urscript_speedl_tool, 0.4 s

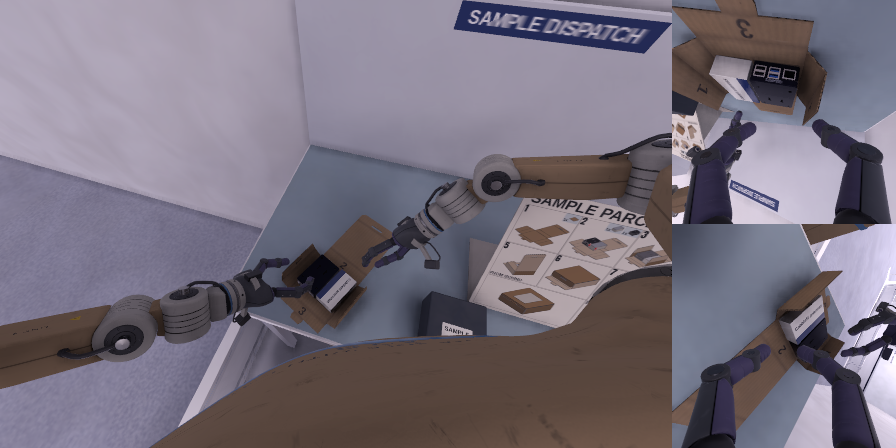R 90 570 257, -62 75 -20, -72 -66 -24, 30, tips 0 -24 146, 0 23 147. L -91 556 229, 61 58 54, -75 20 64, 66, tips 0 42 146, 0 -41 147. Base. Head -18 57. Camera 643, 0 84 54, 100 0 0

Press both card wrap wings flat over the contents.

speedl(in_tool([0.132, 0.072, 0.086, -0.21, -0.10, 0.12]), a=5) # right
rq_move(194) # right
set_thumb([0.000, 0.000, 0.000]) # right
set_index([0.000, 0.000, 0.000]) # right
speedl(in_tool([0.042, 0.029, 0.047, 0.02, 0.01, -0.01]), a=5) # left
rq_move(121) # left
set_thumb([0.000, 0.000, 0.000]) # left
set_index([0.000, 0.000, 0.000]) # left
set_base([0.000, 0.000, 0.000])
set_head([0.00, 0.00])
